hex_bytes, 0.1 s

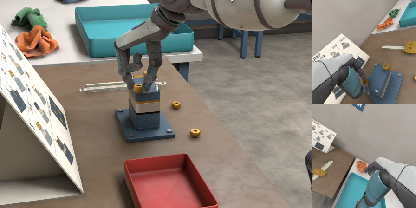R 57 140 1794, 0 100 0, -99 0 -13, 119, tips 21 -14 152, 30 130 154, 6 130 155. L -38 448 1141, 1 100 0, 94 -1 -33, 7, tips 20 -38 152, 24 -77 155, 8 -55 79. Camera 585, 0 40 92, 100 -1 0

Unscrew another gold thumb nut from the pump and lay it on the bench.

8018018008008007FF0008008008008008008008008008007F68027FE80A8065F0FFF800800800800800800800800800
